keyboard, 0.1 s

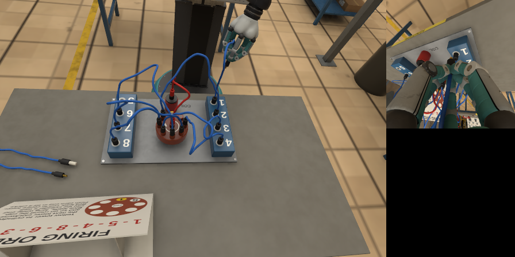R 205 515 668, -25 93 -27, 28 -20 -94, 4, tips 0 -9 145, 10 -3 146, 5 9 146, -6 9 146, -10 -4 146. Base. Camera 1537, 10 84 54, 99 -12 0

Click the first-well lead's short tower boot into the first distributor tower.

> a14 r8 w3 q2 j2 z8
